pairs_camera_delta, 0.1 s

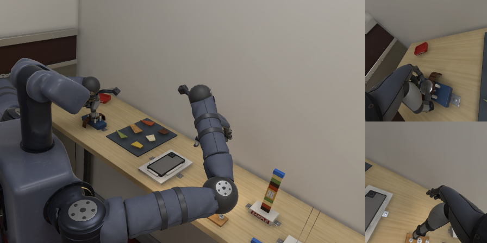R 92 63 1222, -16 86 49, 76 -20 61, 96, tips 15 -12 123, 21 106 124, 4 106 125, -13 107 122, -28 104 102. L -394 -27 1566, -16 85 49, 17 52 -84, 21, tips 16 -22 107, 17 -71 108, 6 -45 63, -10 -43 56, -22 -42 50. Camera 855, 16 -86 -49

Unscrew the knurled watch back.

R: position x=+0 y=+0 z=+0 | L: position x=+0 y=+1 z=+1 rotation rx=-3.4 ry=+15.5 rz=+9.3 grip=+4 thumb thumb_x=+0 thumb_y=+4 thumb_z=+0 index index_x=+0 index_y=-3 index_z=+0 middle middle_x=+0 middle_y=+0 middle_z=+0 ring ring_x=+0 ring_y=+0 ring_z=+0 little little_x=+0 little_y=+0 little_z=+0
